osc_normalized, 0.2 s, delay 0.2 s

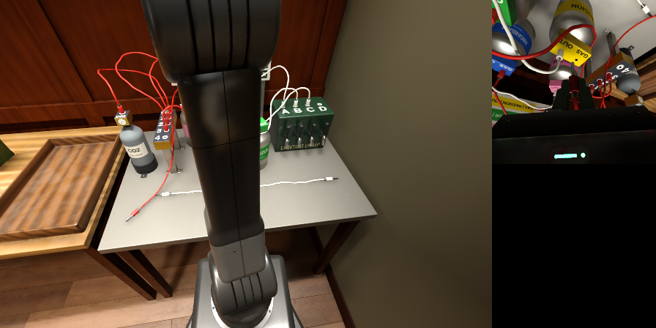R 570 108 339, 42 26 -87, -66 74 -9, 14. Base. Head -2 45. Camera -88 -3 697, 71 -3 -71, -4 -100 0

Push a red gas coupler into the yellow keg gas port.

[0.083, 0.056, -0.145, 0.098, -0.046, -0.056, 0.99, 0.000, 0.000, 0.000, 0.000, 0.000]
